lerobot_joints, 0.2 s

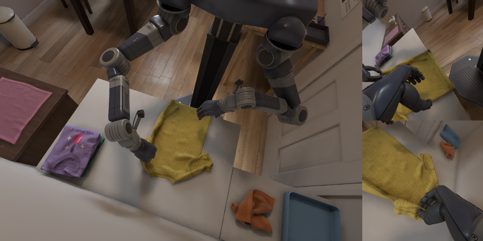R joints 27 73 -78 59 88 -80 -60, 565 -130 863, -1 -26 -97, 2 97 -26, 1, tips 16 41 123, 21 56 125, 4 57 125, -12 52 122, -27 55 110. L joints 60 51 -92 130 68 -84 -19, 283 79 887, -1 10 -99, -11 99 10, 56, tips 15 -12 125, 21 -82 125, 4 -82 126, -13 -83 122, -28 -85 110. Torso joints 548. Base. Camera 696 38 1615, -41 -9 -91, -37 92 7
{"right_j1.pos": 26.5, "right_j2.pos": 73.3, "right_j3.pos": -77.6, "right_j4.pos": 59.2, "right_j5.pos": 88.3, "right_j6.pos": -80.0, "right_j7.pos": -59.5, "right_grip.pos": 1, "right_thumb_x.pos": 15.9, "right_thumb_y.pos": 40.7, "right_thumb_z.pos": 122.6, "right_index_x.pos": 21.1, "right_index_y.pos": 56.4, "right_index_z.pos": 124.8, "right_middle_x.pos": 4.1, "right_middle_y.pos": 56.6, "right_middle_z.pos": 124.8, "right_ring_x.pos": -12.2, "right_ring_y.pos": 52.4, "right_ring_z.pos": 121.9, "right_little_x.pos": -27.2, "right_little_y.pos": 54.7, "right_little_z.pos": 109.6, "left_j1.pos": 60.2, "left_j2.pos": 50.7, "left_j3.pos": -91.6, "left_j4.pos": 129.7, "left_j5.pos": 67.6, "left_j6.pos": -83.6, "left_j7.pos": -19.1, "left_grip.pos": 58, "left_thumb_x.pos": 15.2, "left_thumb_y.pos": -11.7, "left_thumb_z.pos": 124.5, "left_index_x.pos": 21.1, "left_index_y.pos": -82.1, "left_index_z.pos": 125.4, "left_middle_x.pos": 4.0, "left_middle_y.pos": -82.4, "left_middle_z.pos": 125.8, "left_ring_x.pos": -12.5, "left_ring_y.pos": -82.9, "left_ring_z.pos": 121.7, "left_little_x.pos": -28.0, "left_little_y.pos": -85.2, "left_little_z.pos": 109.6, "t1.pos": 547.9, "forward.pos": 0.0, "left.pos": 0.0, "turn_left.pos": 0.0}

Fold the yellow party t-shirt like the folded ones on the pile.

{"right_j1.pos": 22.5, "right_j2.pos": 74.4, "right_j3.pos": -78.7, "right_j4.pos": 58.4, "right_j5.pos": 86.9, "right_j6.pos": -81.2, "right_j7.pos": -60.2, "right_grip.pos": 0, "right_thumb_x.pos": 15.7, "right_thumb_y.pos": 46.3, "right_thumb_z.pos": 120.5, "right_index_x.pos": 20.7, "right_index_y.pos": 53.0, "right_index_z.pos": 123.3, "right_middle_x.pos": 4.1, "right_middle_y.pos": 55.4, "right_middle_z.pos": 124.3, "right_ring_x.pos": -12.2, "right_ring_y.pos": 52.1, "right_ring_z.pos": 121.9, "right_little_x.pos": -27.2, "right_little_y.pos": 54.7, "right_little_z.pos": 109.6, "left_j1.pos": 60.3, "left_j2.pos": 50.7, "left_j3.pos": -91.6, "left_j4.pos": 129.7, "left_j5.pos": 67.6, "left_j6.pos": -83.6, "left_j7.pos": -19.1, "left_grip.pos": 58, "left_thumb_x.pos": 15.3, "left_thumb_y.pos": -11.6, "left_thumb_z.pos": 124.5, "left_index_x.pos": 21.0, "left_index_y.pos": -82.0, "left_index_z.pos": 125.4, "left_middle_x.pos": 4.0, "left_middle_y.pos": -82.6, "left_middle_z.pos": 125.8, "left_ring_x.pos": -12.5, "left_ring_y.pos": -83.1, "left_ring_z.pos": 121.7, "left_little_x.pos": -27.9, "left_little_y.pos": -85.2, "left_little_z.pos": 109.6, "t1.pos": 547.9, "forward.pos": -0.1, "left.pos": 0.0, "turn_left.pos": 0.0}
